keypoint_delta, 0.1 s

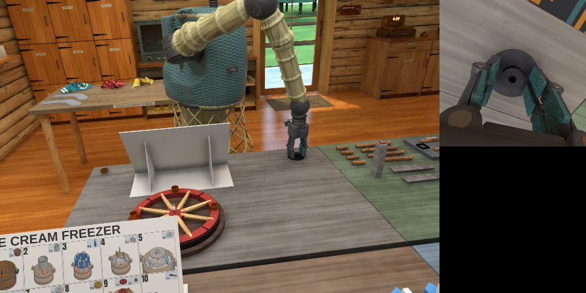R 331 671 1320, -1 100 1, 97 0 25, 47. Base. Camera 696, -2 43 90, 100 5 0

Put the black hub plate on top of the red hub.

R500500500520500505480500495 B500500500
